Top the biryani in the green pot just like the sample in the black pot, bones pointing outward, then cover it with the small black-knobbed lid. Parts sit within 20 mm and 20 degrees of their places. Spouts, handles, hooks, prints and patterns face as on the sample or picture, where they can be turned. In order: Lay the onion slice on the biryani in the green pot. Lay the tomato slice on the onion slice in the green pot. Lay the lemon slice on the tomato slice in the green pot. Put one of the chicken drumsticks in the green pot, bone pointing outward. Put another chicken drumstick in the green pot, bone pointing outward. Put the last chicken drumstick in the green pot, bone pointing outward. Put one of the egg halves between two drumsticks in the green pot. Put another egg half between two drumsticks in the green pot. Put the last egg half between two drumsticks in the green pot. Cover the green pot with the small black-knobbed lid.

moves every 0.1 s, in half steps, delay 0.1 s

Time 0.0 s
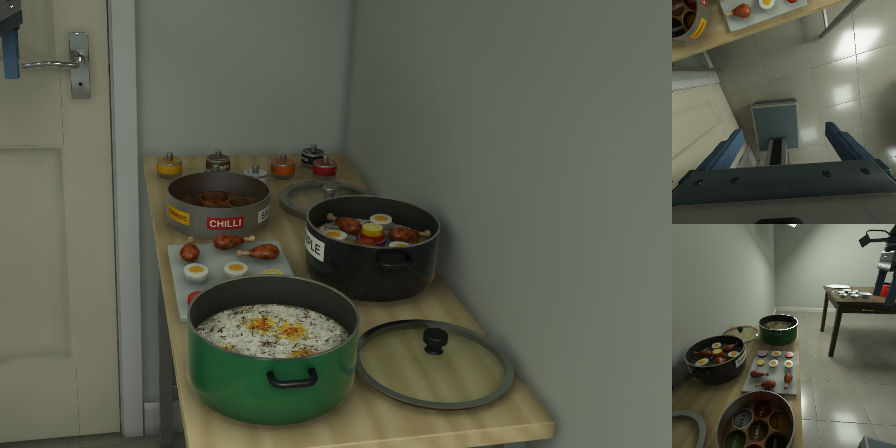C523 R382583557500600500504500400110e305486577

hold
B503500498
B511500494
B521500488
B532499482
B541499476
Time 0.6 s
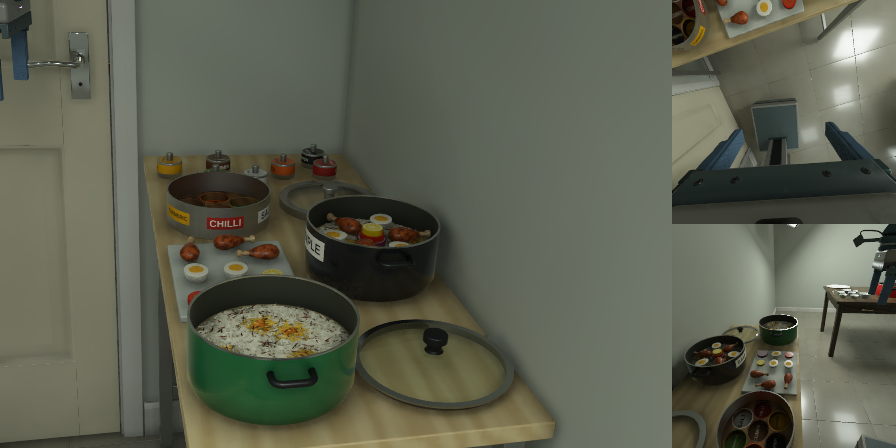C523 R387583555501600500502500400110e309486576

B549499473
R502500499 B556499470
B562498466
B566498464
B567498464
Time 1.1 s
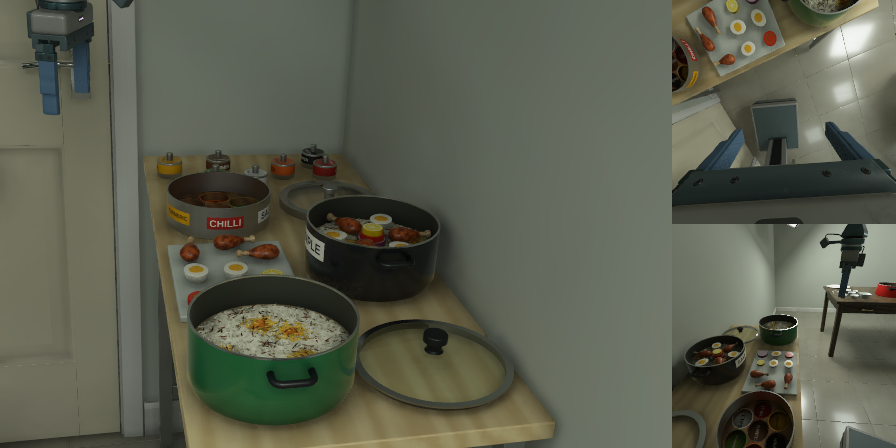C523 R413583542500600500491500400110e336486572

B567498464
B566498464
B563498466
B557498469
B551498472
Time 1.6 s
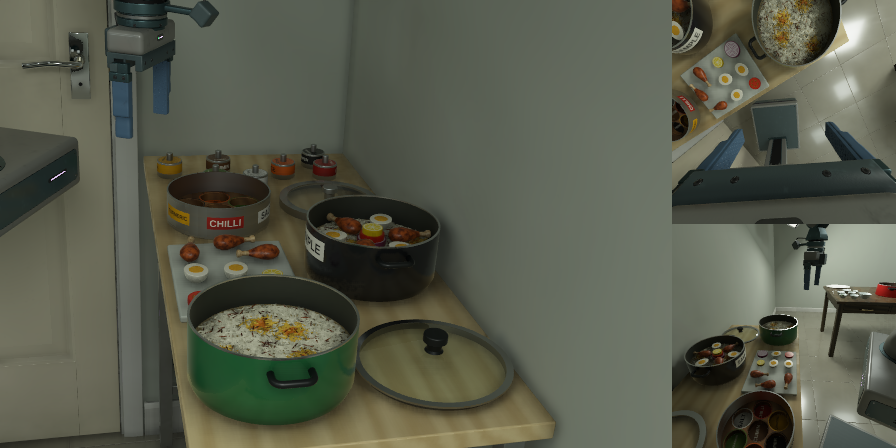C523 R442583523500600500478500403110e370486563

B543499477
B534499483
R498500501 B525499488
B514499493
hold
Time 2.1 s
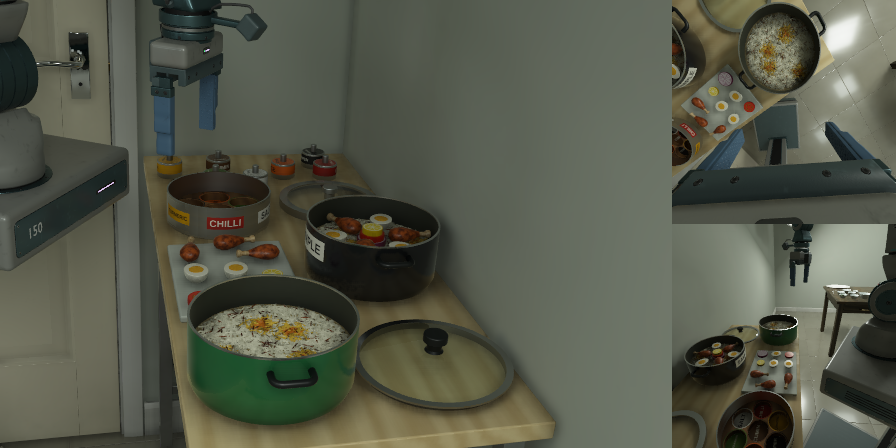C523 R457583511500600500470500404110e390486555

hold
hold
hold
hold
hold
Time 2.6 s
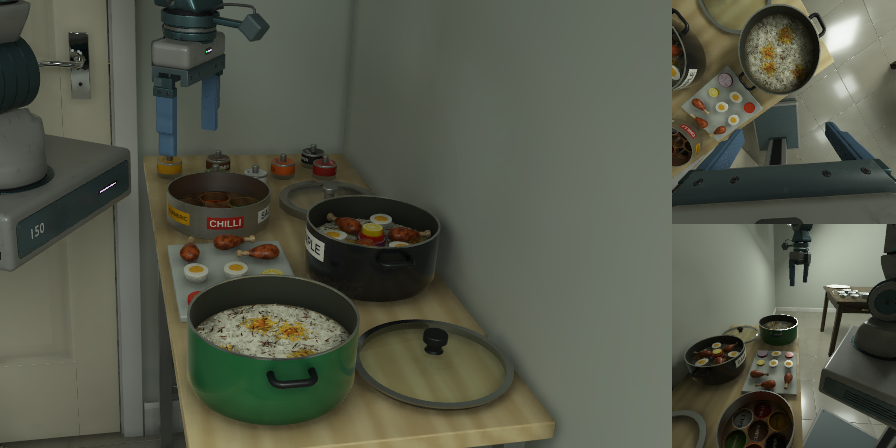C523 R457583511500600500471500404110e391486555

B500500500
R500508500e500506500
R500522500e500522500
R500536500e500536500
R500548500e502542499
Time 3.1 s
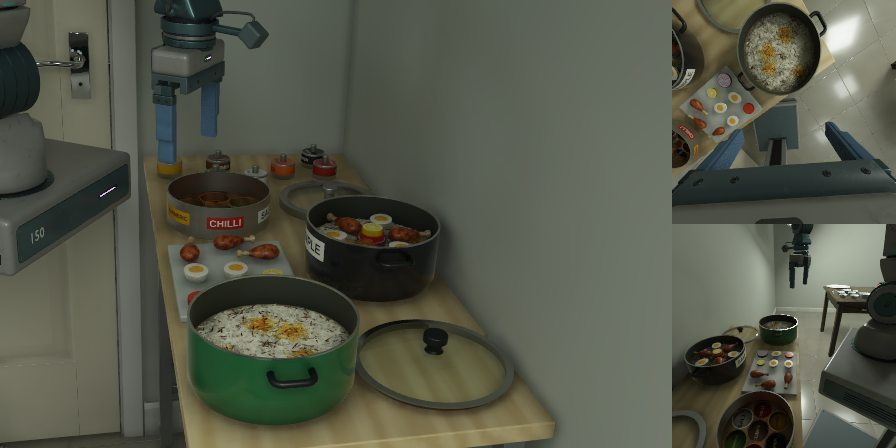C523 R457587511500600500471500404110e391488555

R500552500e503542498
R500546500e502542499
R500542500e500542500
R500540500e498542501
R500534500e497542502
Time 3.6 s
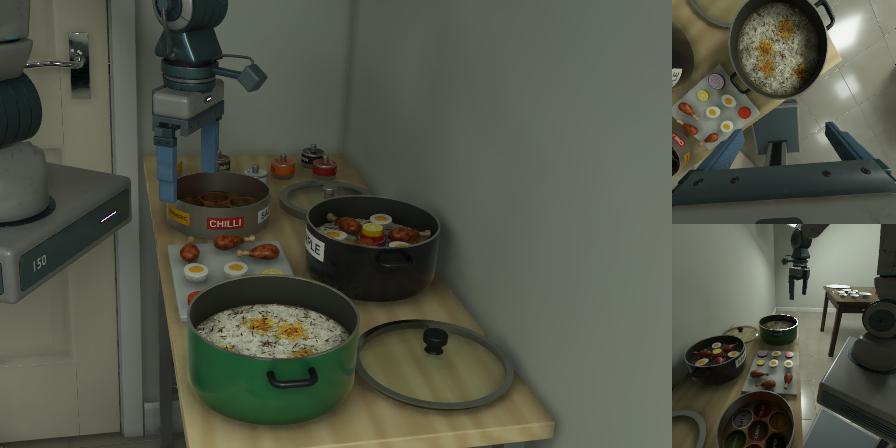C523 R457599511500600500471500404110e392499554

R500520500e495534504
hold
hold
hold
hold
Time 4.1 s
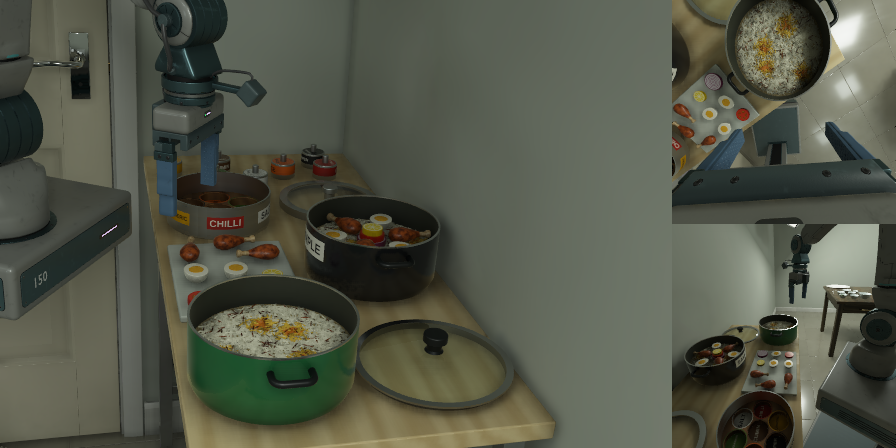C523 R457603511500600500471500404110e391506555

hold
R515504521500500500460
R530508545500500500460
R544518564500500500468
R552530574
R554544577
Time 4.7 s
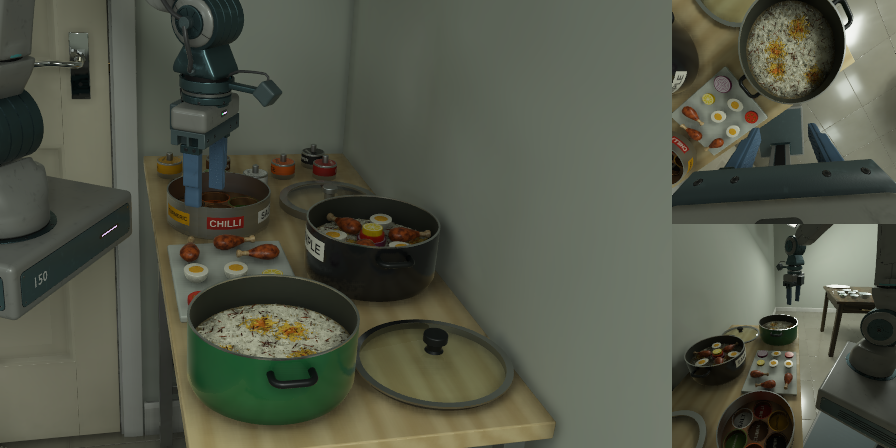C523 R463605519500600499470500404064e393506556

R553552575
R549560571
R547564567
R545570561
R542574558
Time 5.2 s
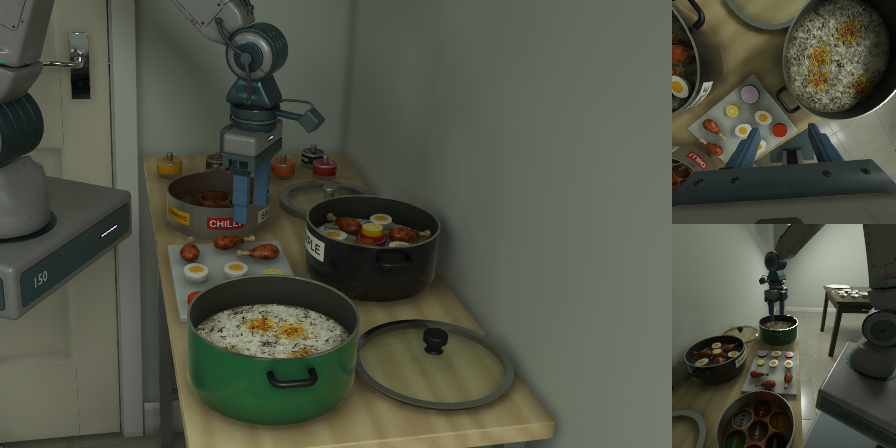C523 R477619539500600500470500404064e407510555

R539580556
R534584550
R528590539
R522592531
R513580518
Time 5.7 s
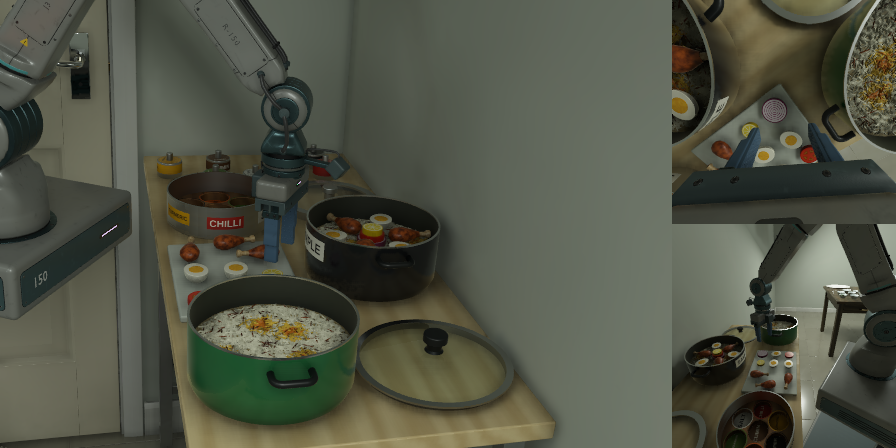C523 R487642553500600500471500404064e427519557

R506562508
R501534502
hold
R499498498500500500500
hold
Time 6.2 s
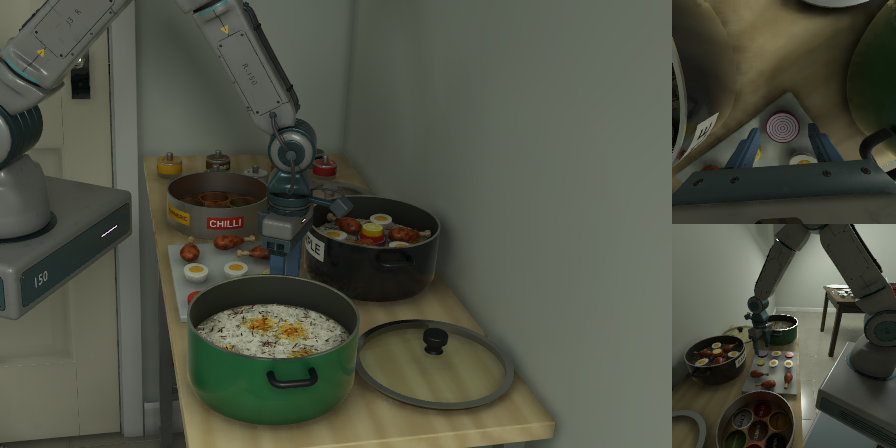C523 R489656556500600500471500404064e436526557

R500502500500502500497
R500514503500512500500
R499526506500520500497
R500526503500516500500
R500518500500506500497
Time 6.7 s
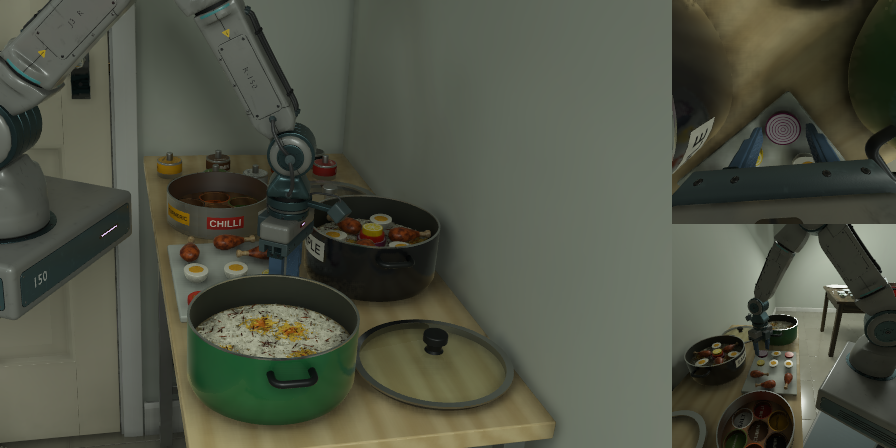C523 R489658556500600500463500407058e438527558

R500508500
hold
hold
R500500500500500500497
hold
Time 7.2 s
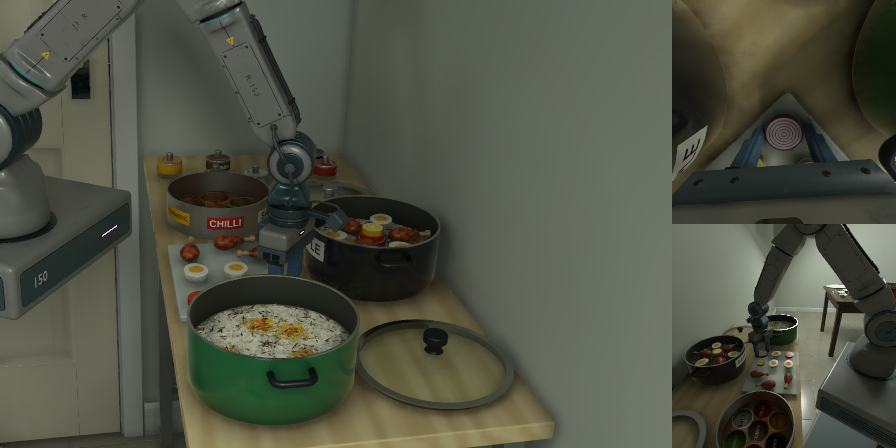C523 R489661556500600500460500408055e440529558

R500500500500500500497
hold
hold
hold
R499472498500500500497
R499442496
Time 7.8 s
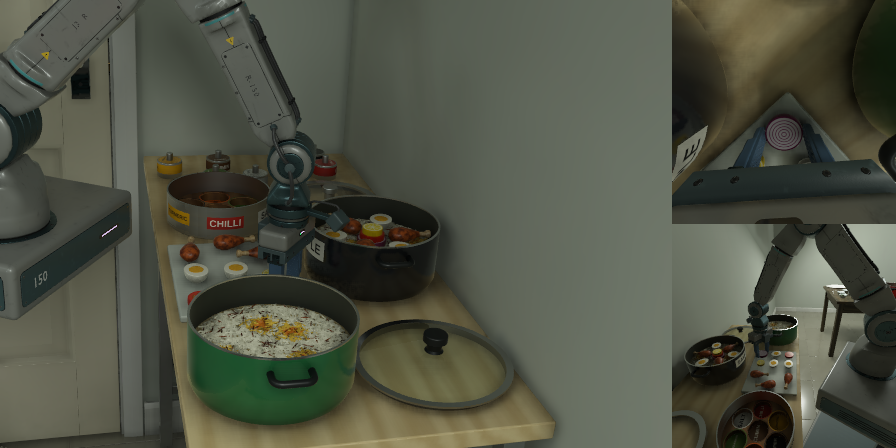C523 R489661556500600500460500408050e440529559

R498414487
R498402474
R499404454
R499416431
R498438410
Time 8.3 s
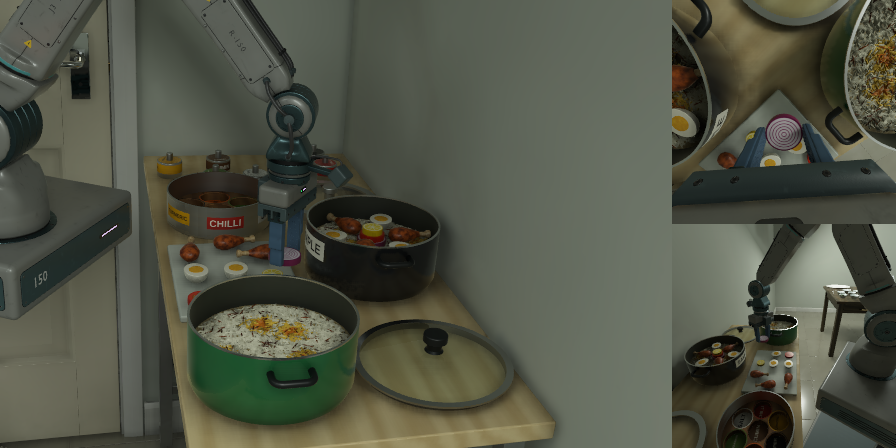C523 R488639550500600500460500408049e426518557

R496460396
R497480391
R497492388500498500500
R496506386
R497514391500500500500
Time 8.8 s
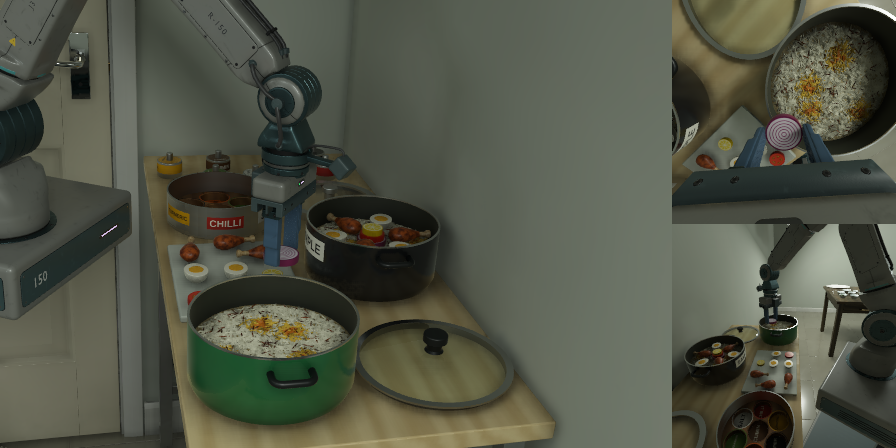C523 R488629523500600500461500408049e421517547

R498520410
R499518434
R498512464
hold
hold
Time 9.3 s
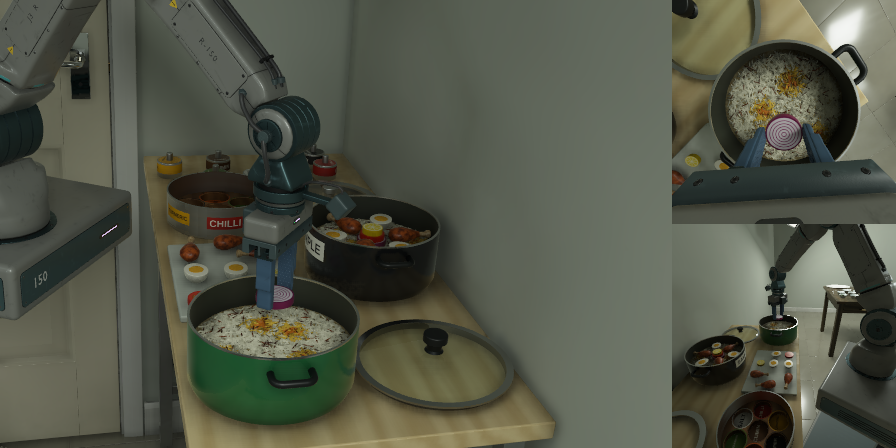C523 R487633502500600500461500408049e425523537

hold
hold
hold
R501518502
R501538502
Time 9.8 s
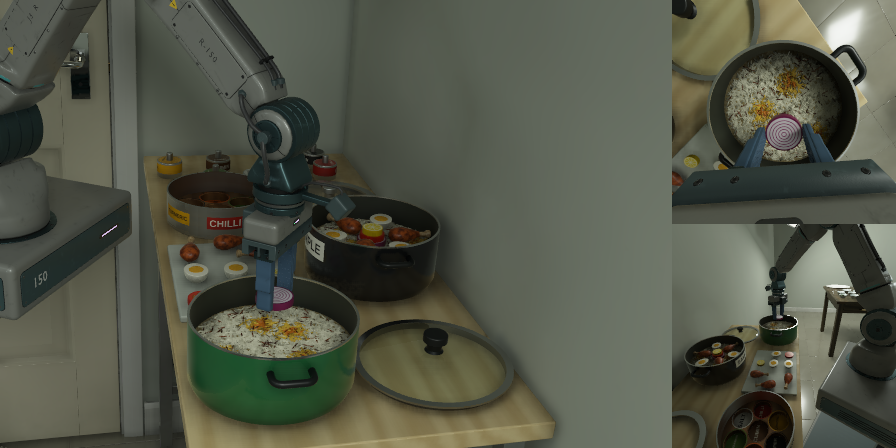C523 R487633502500600500461500408049e425522537

R500550500
R500550500
R500544500
R500536500
R498524501
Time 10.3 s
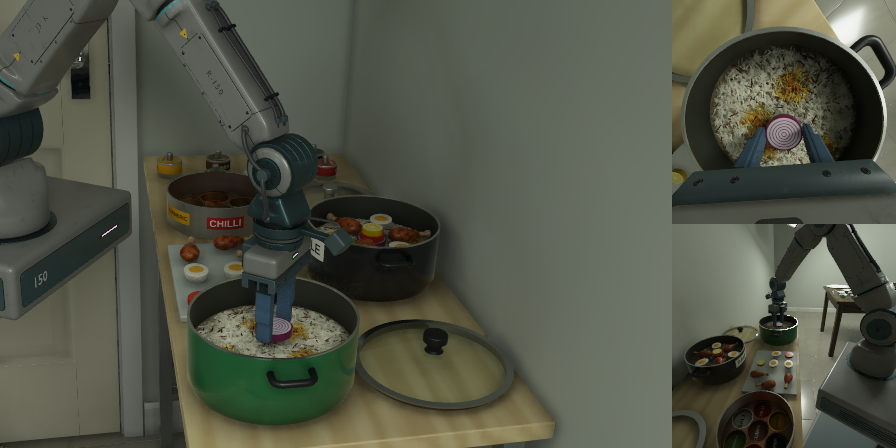C523 R487646502500600500461500408049e430527534

R500516500500500500514
hold
R500502500
hold
hold
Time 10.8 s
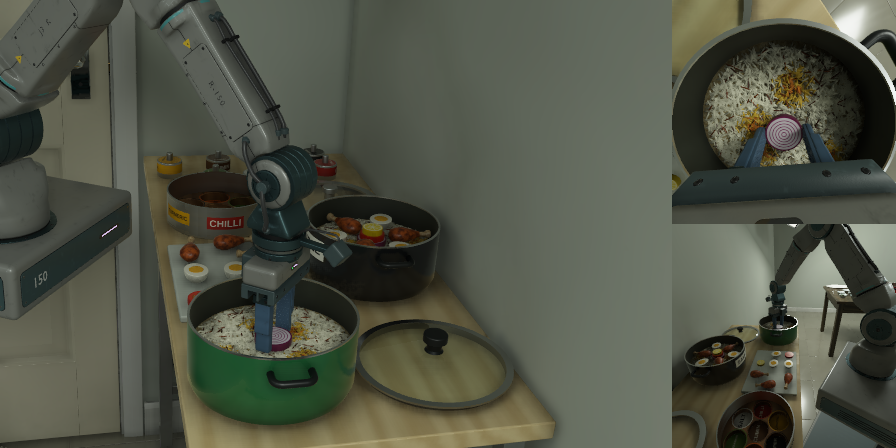C523 R487649502500600500461500408050e432529533

hold
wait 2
R498476501
R494448509
R483430527
R470428544500500500497
